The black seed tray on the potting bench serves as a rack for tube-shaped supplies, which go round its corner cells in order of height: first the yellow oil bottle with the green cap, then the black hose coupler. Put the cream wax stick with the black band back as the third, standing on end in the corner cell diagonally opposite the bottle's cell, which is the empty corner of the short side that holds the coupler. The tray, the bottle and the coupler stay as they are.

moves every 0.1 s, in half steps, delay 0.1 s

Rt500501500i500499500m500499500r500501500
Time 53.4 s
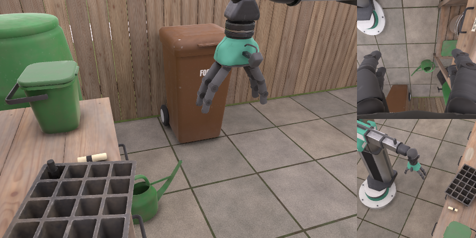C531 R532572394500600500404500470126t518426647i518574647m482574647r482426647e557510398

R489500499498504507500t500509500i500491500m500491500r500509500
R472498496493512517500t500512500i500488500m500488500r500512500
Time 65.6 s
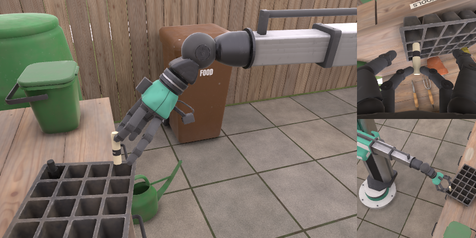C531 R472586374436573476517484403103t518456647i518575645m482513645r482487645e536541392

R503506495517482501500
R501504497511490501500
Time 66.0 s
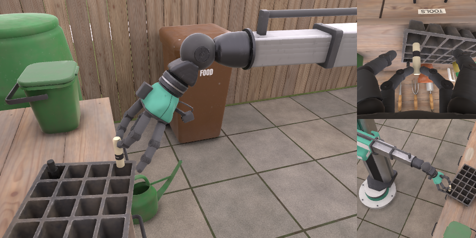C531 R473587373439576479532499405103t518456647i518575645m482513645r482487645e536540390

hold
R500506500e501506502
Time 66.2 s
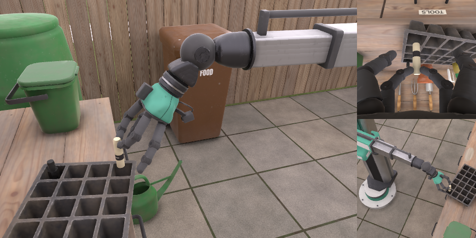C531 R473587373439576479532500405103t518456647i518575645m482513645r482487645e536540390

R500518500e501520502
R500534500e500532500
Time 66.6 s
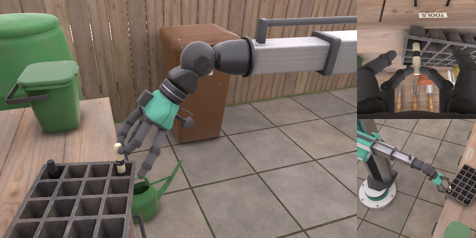C531 R473592373439576479532499405103t518456647i518575645m482513645r482487645e536544390

R500550500e497544499
R500540500e503542501
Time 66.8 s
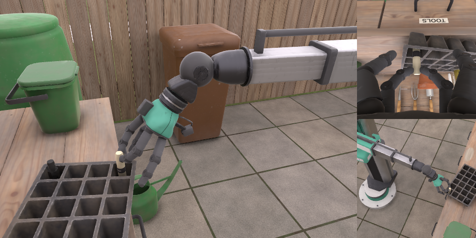C531 R473598373439577479532499405103t518456647i518575645m482513645r482487645e535550390

R500522500e504526501
hold
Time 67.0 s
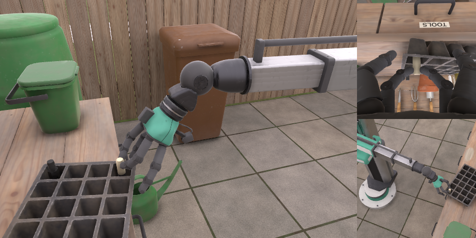C531 R473602373438576479532499405103t518456647i518575645m482513645r482487645e536554390

R500500500500498500500
hold
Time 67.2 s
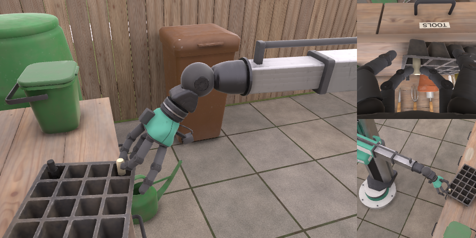C531 R473602373438576479532499405103t518456647i518575645m482513645r482487645e536555390

hold
Ri500505498m500490496r500510496
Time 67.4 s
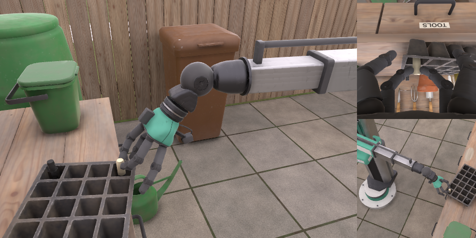C531 R473602373439576478532499405103t518456647i518575645m482513645r482487645e536555390

Ri500501500m500497499r500503499
R502500499t500499500m500501500r500499500
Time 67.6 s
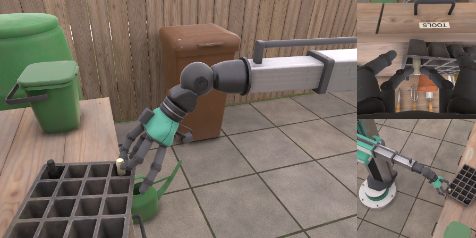C531 R473602373439576478533499405105t518456647i518577645m482514645r482487645e536555390

Rt500497500i500499501m500502500r500498500
R504496501499500503500t500496500m500503500r500497500
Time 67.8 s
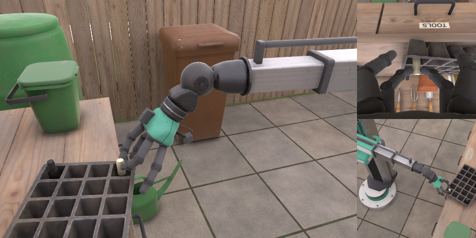C531 R474602372438576478533499405105t518455647i518576645m482515646r482485646e536555390

R509492503498500507500t500495500m500505500r500495500
R521484508497500511500t500488500i500499501m500523501r500477501
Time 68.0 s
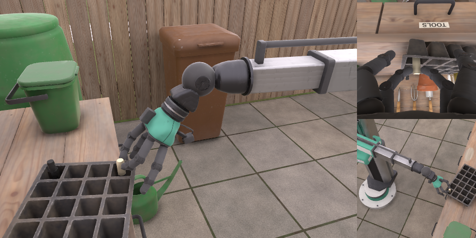C531 R474601373437575478533499405108t518453647i518577645m482516646r482484645e537555390

R531478511495500516500t500484500i500498501m500539501r500461501
R545470515493500519500t500477500m500549501r500451501
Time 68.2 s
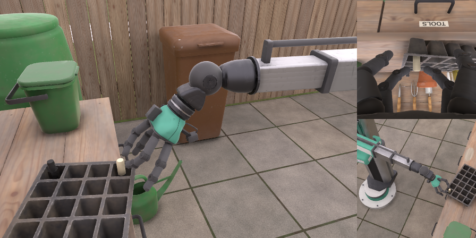C531 R477599374434571477533500405114t518446647i518576646m482527647r482473647e540555391

R554466519492500521500t500484500m500540499r500460499
R562466523493500519500
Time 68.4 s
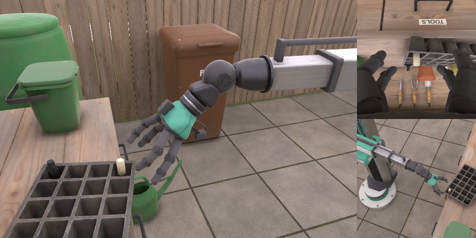C531 R482596375429565475533500406126t518431647i518575646m482559649r482442648e548555394

R564472524495500516500t500497500
R557478520495500512500t500499500
